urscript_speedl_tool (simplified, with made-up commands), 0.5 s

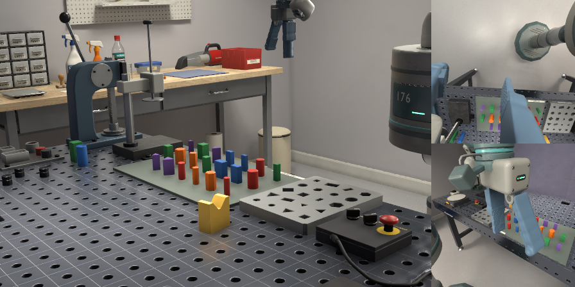R 211 137 1682, 0 100 0, 43 0 -90, 90. Base. Camera 425, -1 24 97, 100 4 0

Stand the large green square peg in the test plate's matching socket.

speedl(in_tool([0.007, 0.004, -0.002, 0.00, 0.00, 0.00]), a=5)
rq_move(0)
set_base([0.047, -0.023, 0.000])
